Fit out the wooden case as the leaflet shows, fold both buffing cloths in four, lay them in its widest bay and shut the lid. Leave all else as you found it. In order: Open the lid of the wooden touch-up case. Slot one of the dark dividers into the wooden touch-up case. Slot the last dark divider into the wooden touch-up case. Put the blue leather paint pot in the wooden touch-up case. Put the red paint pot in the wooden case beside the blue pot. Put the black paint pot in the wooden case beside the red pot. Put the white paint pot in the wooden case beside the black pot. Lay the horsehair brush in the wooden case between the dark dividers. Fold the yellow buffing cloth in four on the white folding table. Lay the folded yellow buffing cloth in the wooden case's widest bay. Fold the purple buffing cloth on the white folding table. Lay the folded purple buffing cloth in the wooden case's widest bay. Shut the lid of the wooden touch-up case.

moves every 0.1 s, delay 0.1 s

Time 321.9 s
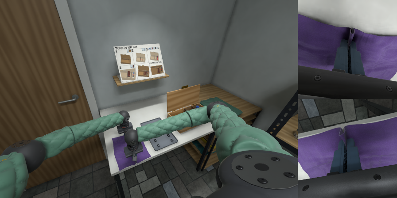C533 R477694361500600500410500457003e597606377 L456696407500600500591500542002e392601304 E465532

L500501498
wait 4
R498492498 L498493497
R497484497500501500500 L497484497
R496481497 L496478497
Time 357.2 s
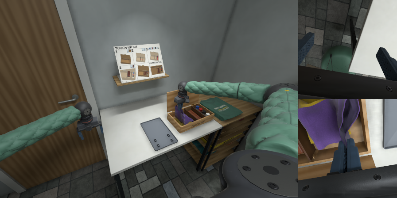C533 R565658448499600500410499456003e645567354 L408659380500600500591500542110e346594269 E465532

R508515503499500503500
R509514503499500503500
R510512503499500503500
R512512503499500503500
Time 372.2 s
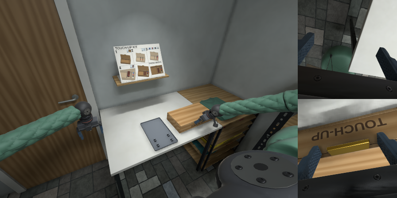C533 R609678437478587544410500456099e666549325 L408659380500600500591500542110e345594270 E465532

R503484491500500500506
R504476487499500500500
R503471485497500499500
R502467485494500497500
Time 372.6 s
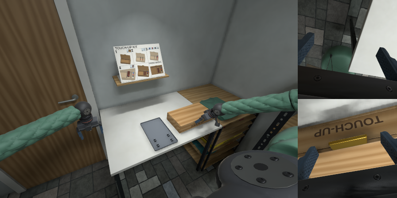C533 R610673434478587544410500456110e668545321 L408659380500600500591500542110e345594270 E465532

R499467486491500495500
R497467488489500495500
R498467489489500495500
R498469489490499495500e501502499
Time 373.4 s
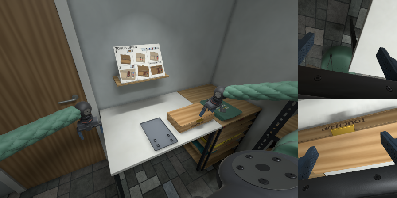C532 R610647425490597520410500456110e671538313 L408659380500600500591500542110e345594270 E465532

hold
R500498499
hold
hold
hold
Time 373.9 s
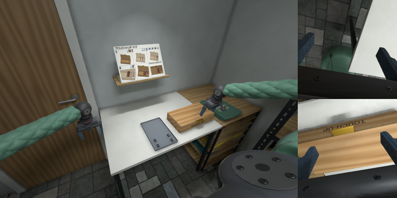C532 R609646424491598519410500456110e671538313 L408659380500600500591500542110e345594270 E465532

hold
R500499499
hold
hold
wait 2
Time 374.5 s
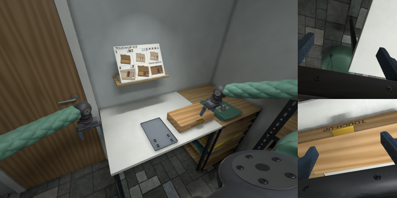C532 R609647425491598519410500456110e671538313 L408659380500600500591500542110e345594270 E465532

hold
hold
hold
hold
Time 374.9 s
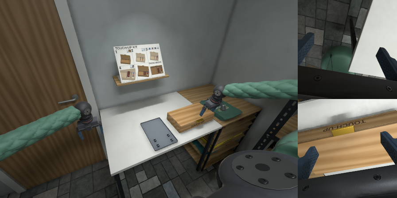C532 R609647425491598519410500456110e671538313 L408659380500600500591500542110e345594270 E465532

hold
hold
hold
hold
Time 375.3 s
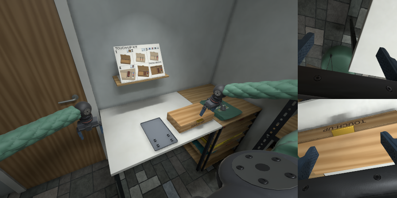C532 R609647425491598519410500456110e671538313 L408659380500600500591500542110e345594270 E465532

done
